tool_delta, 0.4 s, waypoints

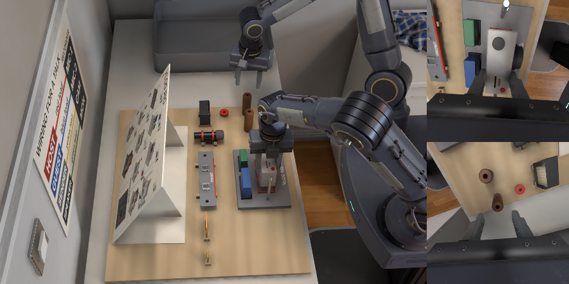R 107 1112 1175, 0 100 0, -98 0 21, 52. L 151 1150 890, 0 100 0, 100 0 5, 41. Base. Camera 1263, 0 77 64, 100 0 0

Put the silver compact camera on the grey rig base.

R500500500 L500500510500500500490 B500499500
